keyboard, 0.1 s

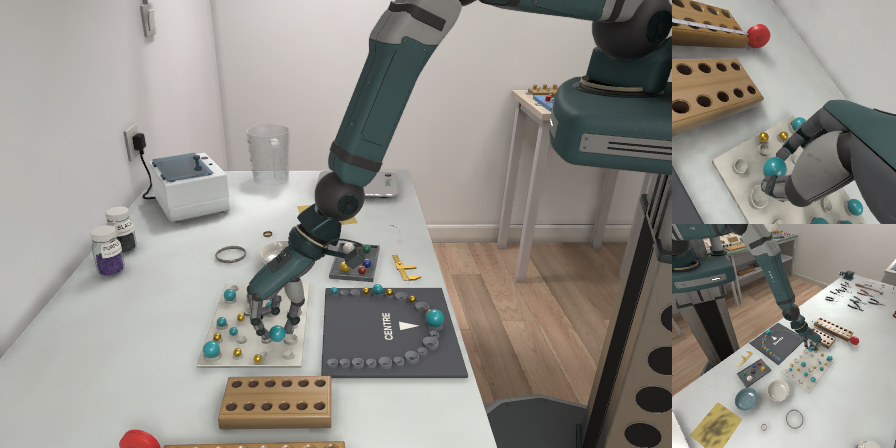R -98 530 696, 0 100 0, -94 0 -35, 11, tips 15 29 124, 15 67 125, 6 44 69. Camera 570, 0 44 90, 100 1 0

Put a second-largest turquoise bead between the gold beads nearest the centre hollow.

> d14 r7 w6 x11
